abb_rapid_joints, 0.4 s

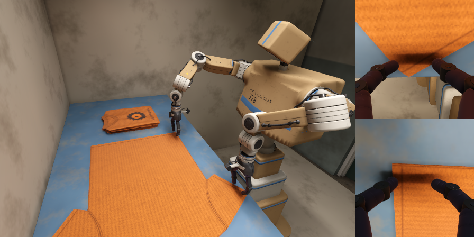R joints 105 17 -126 76 -62 20 59, 469 -234 35, 0 0 -100, -1 100 0, 45, tips 0 -31 146, 0 30 146. L joints 112 30 -128 115 -58 5 -99, 355 248 35, 0 1 -100, 1 -100 -1, 45, tips 0 32 146, 0 -30 147. Torso joints 454. Base. Camera 816 703 662, -31 -82 -47, -94 34 4
T_ROB_R: MoveAbsJ [105.3,16.9,-126.0,75.8,-61.6,20.1,59.3], vmax, fine, tool0;
T_ROB_R: g_MoveTo 44.9;
T_ROB_R: Set_thumb [0.0,-31.0,146.1];
T_ROB_R: Set_index [0.0,30.5,146.3];
T_ROB_L: MoveAbsJ [112.4,29.5,-128.1,114.6,-58.2,5.1,-98.9], vmax, fine, tool0;
T_ROB_L: g_MoveTo 44.9;
T_ROB_L: Set_thumb [0.0,31.7,146.3];
T_ROB_L: Set_index [0.0,-29.9,146.6];
Set_torso [453.7];
Set_base [0.0,0.0,0.0];

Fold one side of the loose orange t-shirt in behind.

T_ROB_R: MoveAbsJ [103.8,16.6,-126.1,75.2,-60.8,19.1,59.4], vmax, fine, tool0;
T_ROB_R: g_MoveTo 45.4;
T_ROB_R: Set_thumb [0.0,-31.2,146.1];
T_ROB_R: Set_index [0.0,30.9,146.3];
T_ROB_L: MoveAbsJ [110.7,29.4,-128.5,113.4,-57.3,3.8,-99.8], vmax, fine, tool0;
T_ROB_L: g_MoveTo 45.2;
T_ROB_L: Set_thumb [0.0,32.0,146.5];
T_ROB_L: Set_index [0.0,-29.9,146.8];
Set_base [-0.1,-0.1,0.0];
